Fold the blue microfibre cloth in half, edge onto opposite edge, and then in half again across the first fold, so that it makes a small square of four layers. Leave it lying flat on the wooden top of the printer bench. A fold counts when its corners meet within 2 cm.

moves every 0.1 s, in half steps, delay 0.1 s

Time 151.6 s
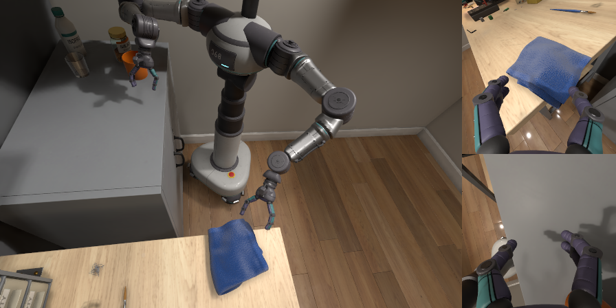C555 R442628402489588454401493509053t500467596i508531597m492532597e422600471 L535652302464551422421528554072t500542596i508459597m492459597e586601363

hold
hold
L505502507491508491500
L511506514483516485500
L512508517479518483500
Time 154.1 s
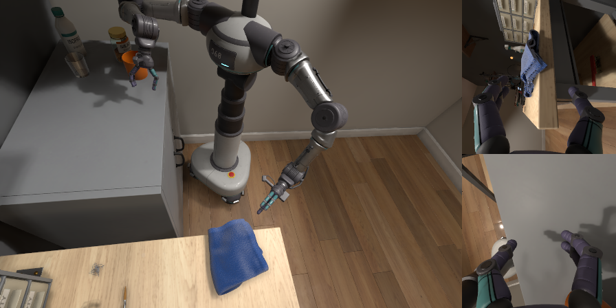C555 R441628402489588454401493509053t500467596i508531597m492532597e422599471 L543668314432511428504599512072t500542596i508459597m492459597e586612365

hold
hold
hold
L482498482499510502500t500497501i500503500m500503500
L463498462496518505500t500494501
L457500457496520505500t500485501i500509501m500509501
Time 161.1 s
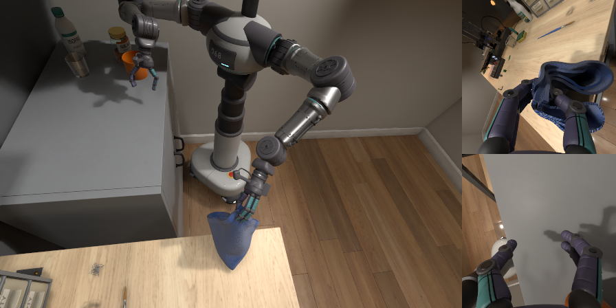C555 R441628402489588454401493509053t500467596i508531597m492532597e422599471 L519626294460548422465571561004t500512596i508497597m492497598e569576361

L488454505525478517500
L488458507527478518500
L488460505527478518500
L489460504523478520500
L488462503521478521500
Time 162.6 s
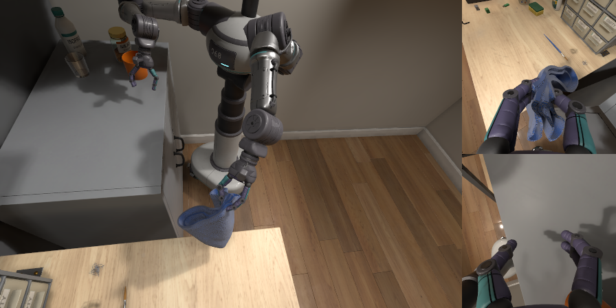C555 R441628402489588454401493509053t500467596i508531597m492532597e422599471 L511609293467567433408493538003t500512596i508497597m492497598e528565374

L492500494515476525500
L492500494515474525500
L489498495513474524500
L488498492513474524500
L490500493515476525500
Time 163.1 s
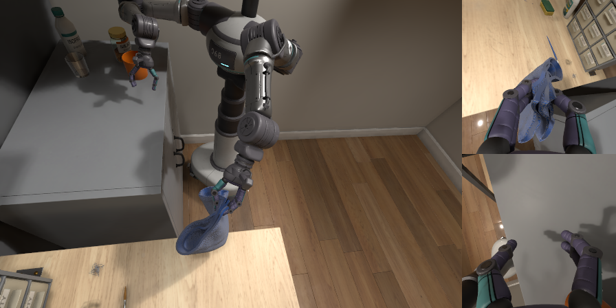C555 R441628402489588454401493509053t500467596i508531597m492532597e422599471 L508609291467568434406470516003t500511596i508497597m492497598e526568373

L490500493515476525500
L490498493515474525500
L490498493515474525500
L490500493515476523500
L492500494514476522500
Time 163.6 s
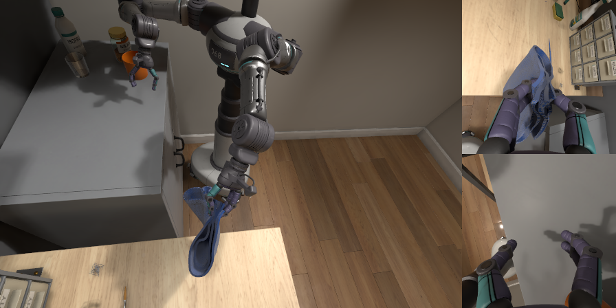C555 R441628402489588454401493509053t500467596i508531597m492532597e422599471 L505609289467569436414449490003t500511596i508497597m492497598e525572371

L495500497508484515500
hold
hold
hold
hold
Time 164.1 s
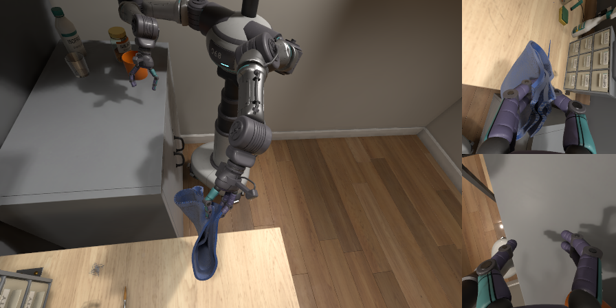C555 R441628402489588454401493509053t500467596i508531597m492532597e422599471 L504610288467570437422442477003t500511596i508497597m492497598e525574370

hold
hold
hold
hold
hold
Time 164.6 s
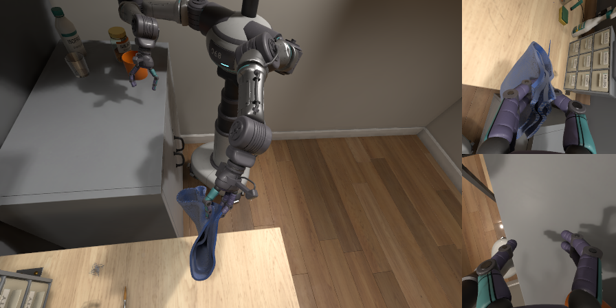C555 R441628402489588454401493509053t500467596i508531597m492532597e422599471 L504610288467570437422442477003t500511596i508497597m492497598e525574370

hold
hold
hold
hold
hold
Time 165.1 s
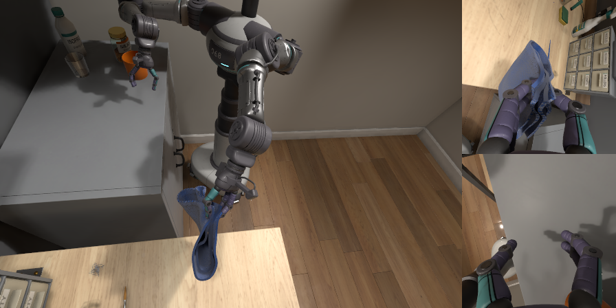C555 R441628402489588454401493509053t500467596i508531597m492532597e422599471 L504610288467570437422442477003t500511596i508497597m492497598e525574370

hold
hold
hold
hold
hold
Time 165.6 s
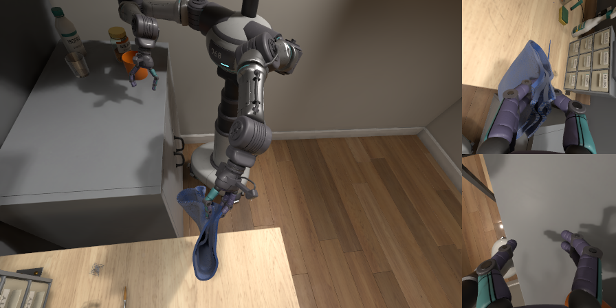C555 R441628402489588454401493509053t500467596i508531597m492532597e422599471 L504610288467570437422442477003t500511596i508497597m492497598e525574370

hold
hold
hold
hold
hold
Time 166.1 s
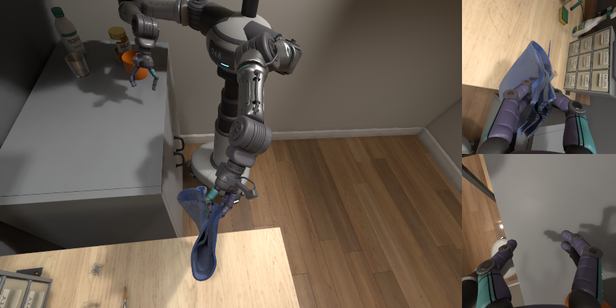C555 R441628402489588454401493509053t500467596i508531597m492532597e422599471 L504610288467570437422442477003t500511596i508497597m492497598e525574370

hold
hold
hold
hold
hold
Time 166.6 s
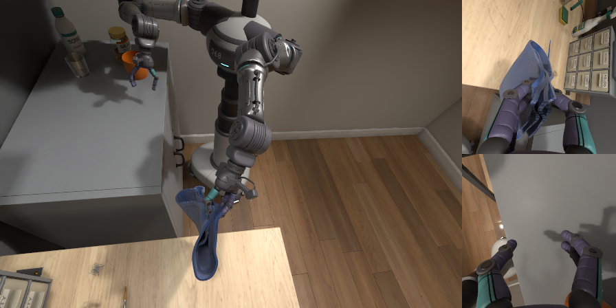C555 R441628402489588454401493509053t500467596i508531597m492532597e422599471 L504610288467570437422442477003t500511596i508497597m492497598e525574370

L486512488494490508500
L470526479488480516500
L463532475486476520500
L468534478488476521500
L483538485489484517500
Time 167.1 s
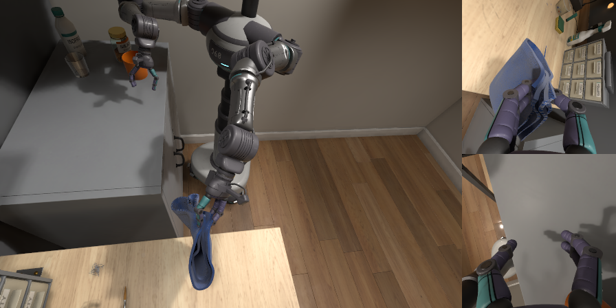C555 R441628402489588454401493509053t500467596i508531597m492532597e422599471 L499614284468562428431433473003t500511596i508497597m492497598e522579369

L500540491493492510500
L521544499497502505500e514502489
L535548506502510501500
L539548510501512498500
L541548511501512498500
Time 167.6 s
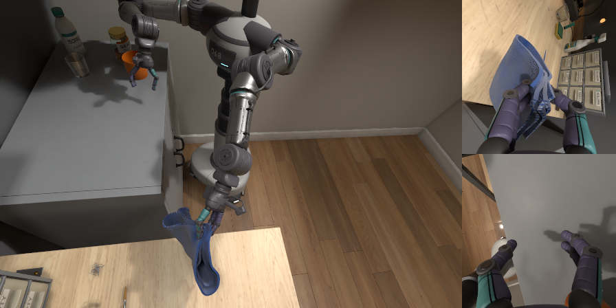C555 R441628402489588454401493509053t500467596i508531597m492532597e422599471 L501626282467556424438426473003t500511596i508497597m492497598e524583367

L541548511501514498500
L539544510501514498500
L526528506
hold
hold
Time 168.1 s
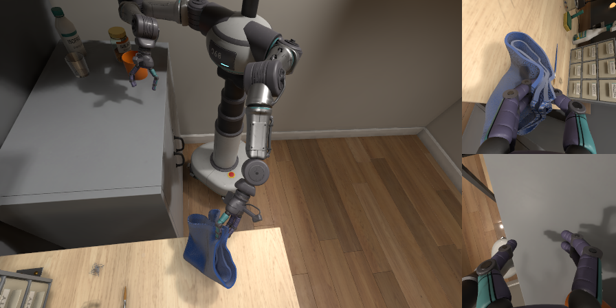C555 R441628402489588454401493509053t500467596i508531597m492532597e422599471 L510638285460557428434428479003t500511596i508497597m492497598e530584363

hold
hold
hold
hold
hold
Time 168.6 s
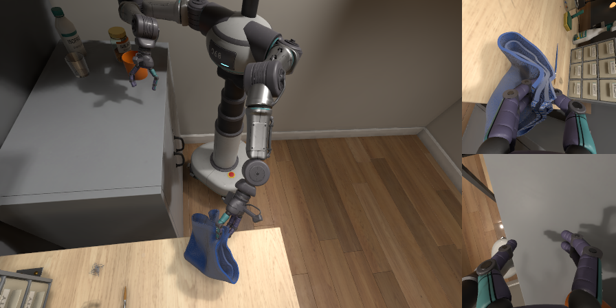C555 R441628402489588454401493509053t500467596i508531597m492532597e422599471 L510638285460557428434428479003t500511596i508497597m492497598e530584363

hold
hold
hold
hold
hold
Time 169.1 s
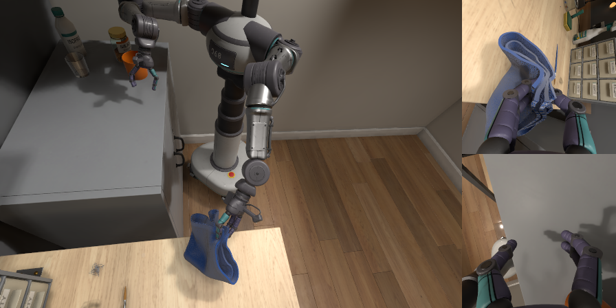C555 R441628402489588454401493509053t500467596i508531597m492532597e422599471 L510637285460557428434428479003t500511596i508497597m492497598e530584363

L524510505496500507500
L549522509495500515500
L561524508491498518500
L563524508491498518500e519516489
L561524508491498518500e524520487
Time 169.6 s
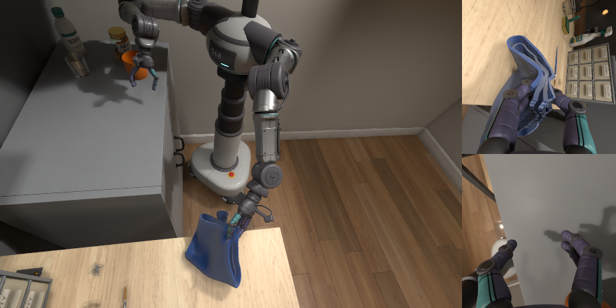C555 R441628402489588454401493509053t500467596i508531597m492532597e422599471 L520642287455549425442420482003t500511596i508497597m492497598e534586361

L558524508493498519500
L556526508492498521500
L553528506493498523500
L549532504493498528500
L546532502494498530500i500519488
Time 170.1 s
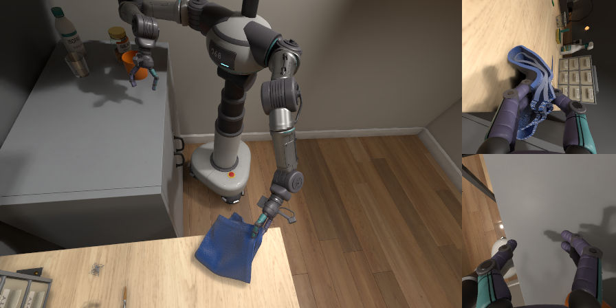C555 R441628402489588454401493509053t500467596i508531597m492532597e422599471 L535649288448534422459410487003t500511596i508497597m492497597e545594356

L542532501495498533500
L539532501495498533500
L541534502495498533500
L539530501496498531500
L526518502497498521500
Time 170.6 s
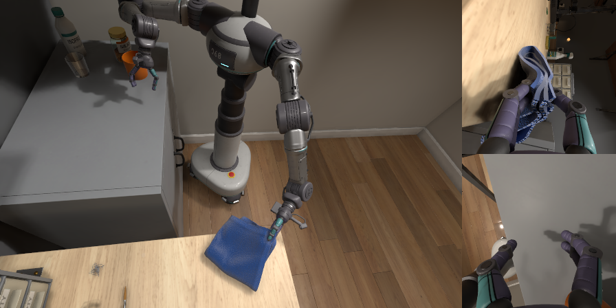C555 R441628402489588454401493509053t500467596i508531597m492532597e422599471 L545657289443515420486401491003t500512596i508497597m492498597e555608356

hold
L500500500
hold
hold
hold
hold
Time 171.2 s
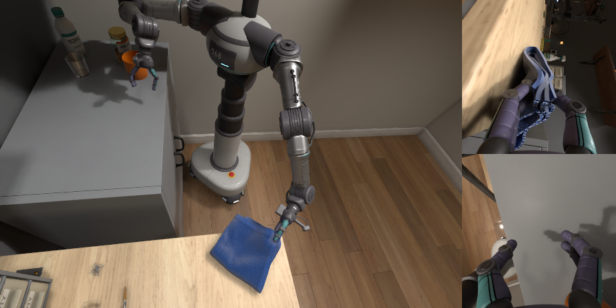C555 R441628402489588454401493509053t500467596i508531597m492532597e422599471 L549659289442509419494400493003t500512596i508497597m492498597e559613357

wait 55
Lm500520487
Lt500481489i500513492m500514491
Lt500495497i500497498m500497498
Lt500509500i500483500m500483500
Lt500513500i500481499m500481499
Lt500513500i500482499m500482499
Lt500507500i500491500m500490500
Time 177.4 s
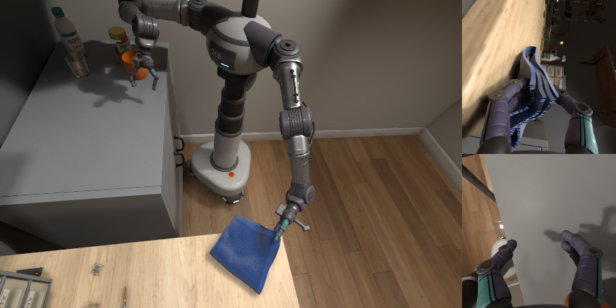C555 R441628402489588454401493509053t500467596i508531597m492532597e422599471 L549659289442509419494400493028t500520596i508482597m492482597e559613357

Lt500502500i500497500m500497500
L501498503
L512498517t500494500i500504500m500505500
L525500535t500489498i500508499m500509499
L533500545t500501500i500501500m500501500
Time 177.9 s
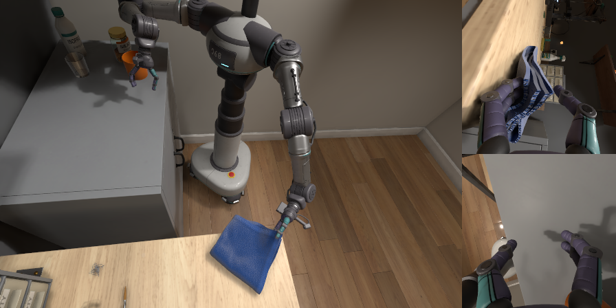C555 R441628402489588454401493509053t500467596i508531597m492532597e422599471 L550659291442509419494400493033t500522596i508478597m492478597e559612357

L534500548t500504500m500498500
L531498546
L528496543498502499500
L519490534495502488500i500499500
L512486526492504476500m500499500
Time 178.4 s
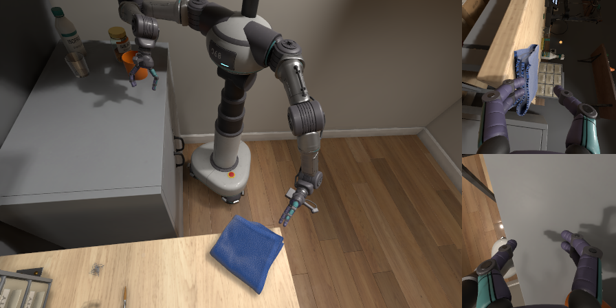C555 R441628402489588454401493509053t500467596i508531597m492532597e422599471 L559659303442509419493400494034t500523596i508478596m492478597e563606356

L503482521489504468500
L500480518487504467500
L499478515485504466500
L500478513487504467500t500501500i500498500m500498500
L497480512487506467500t500505500i500495500m500495500
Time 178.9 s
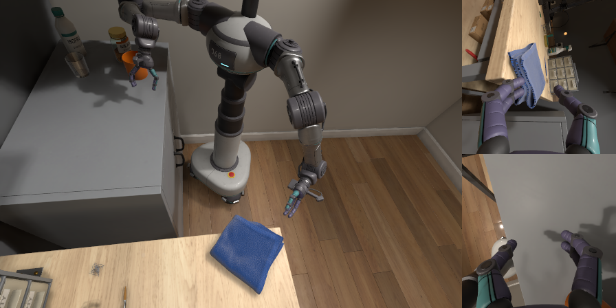C555 R441628402489588454401493509053t500467596i508531597m492532597e422599471 L559654308443517420464407505035t500523596i508477596m492477597e560598355

L494482508487508467500t500508500i500492500m500492500
L491486500489510468500t500511500i500490500m500490500
L487490496488512470500t500509500i500490500m500491500
L484492492488514470500e468496502
L483492489491514469500i500497500e465496503
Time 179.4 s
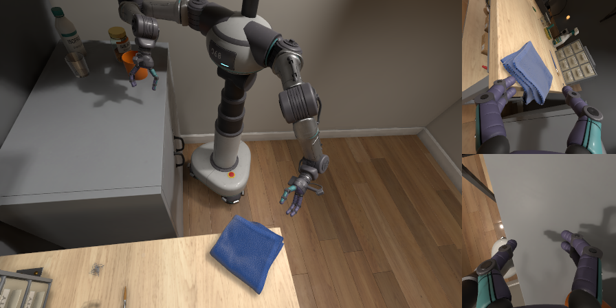C555 R441628402489588454401493509053t500467596i508531597m492532597e422599471 L557650309442526422439423520058t500535596i508466597m492466597e553593356

L483492489491514469500i500499500e470498503
L482492491491514469500e469496505
L482494491491514469500e469500505
L483492489488514470500
L483492489488514470500
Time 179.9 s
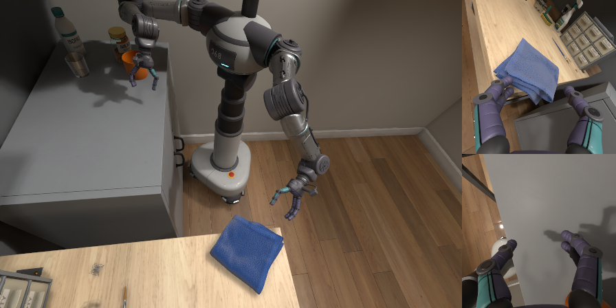C555 R441628402489588454401493509053t500467596i508531597m492532597e422599471 L552648306442536428423446535061t500536596i508464597m492465597e544593357

L482492491491516469500
L482492491491516469500
L482492491489514468500
L483494489489514468500
L483494489490514471500
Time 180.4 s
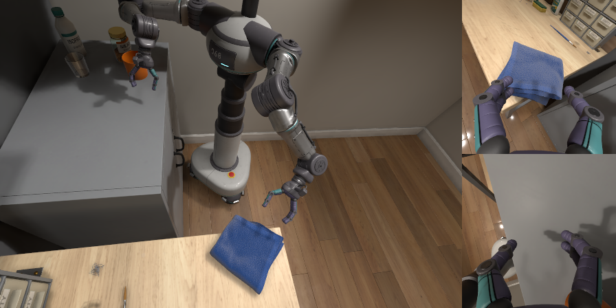C555 R441628402489588454401493509053t500467596i508531597m492532597e422599471 L547646304444547431417475550061t500536596i508464597m492464597e537592359

L482494491490514471500
L482492491491514469500e467508513
L482492491491514469500
L482492491490514471500
L489496495493510479500
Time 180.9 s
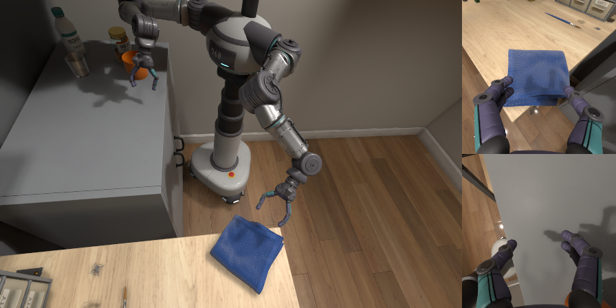C555 R441628402489588454401493509053t500467596i508531597m492532597e422599471 L542644301451557434423506563061t500536596i508464597m492464597e528593362

L496498498
hold
hold
L487518476499506502500
L476534453498512504500
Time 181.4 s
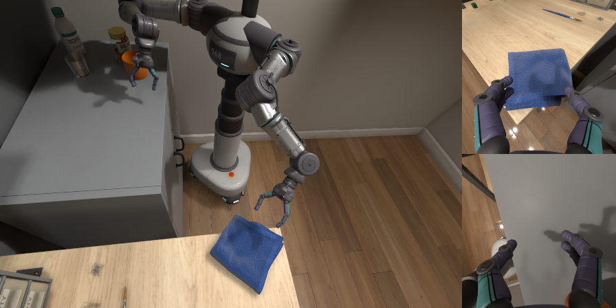C555 R441628402489588454401493509053t500467596i508531597m492532597e422599471 L541645300451558434425510565061t500536596i508464597m492464597e527593363

L472540444497516505500
L473542447497516505500
L477544455496512503500
L483542467497508501500
L489538481499506502500
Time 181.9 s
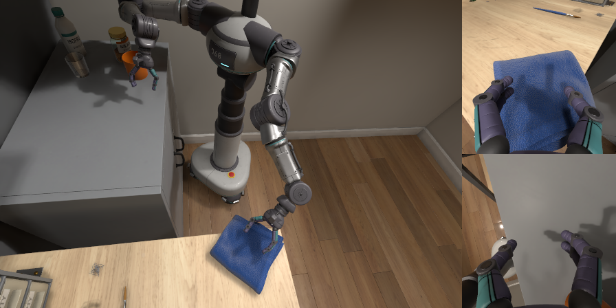C555 R441628402489588454401493509053t500467596i508531597m492532597e422599471 L534656286441555440433509574061t500536596i508464597m492464597e539606358

L495534493
L498528499
L499522502
L500512500
hold
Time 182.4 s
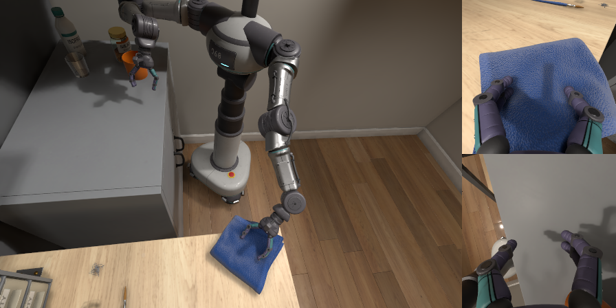C555 R441628402489588454401493509053t500467596i508531597m492532597e422599471 L533664285440554441435509575061t500536596i508464597m492464597e546615358

hold
hold
L502502496499492497500t500501501
L503502488499484497500m500499500
L503502484501476498500
L505502480500468500500
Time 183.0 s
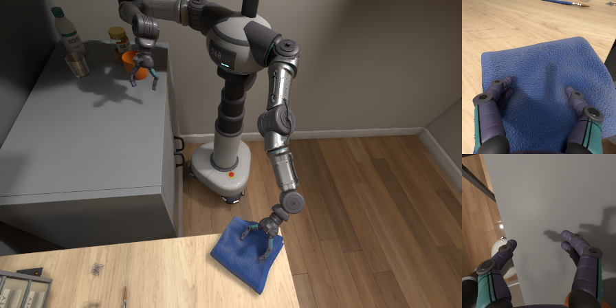C555 R441628402489588454401493509053t500467596i508531597m492532597e422599471 L534664284444554438431510571062t500538596i508464597m492465597e546615358

L503502479500464500500t500498500
L503502479500464500500e477504506
L504502482498462499500m500497500
L503502484499462497500
L503502484501462498500
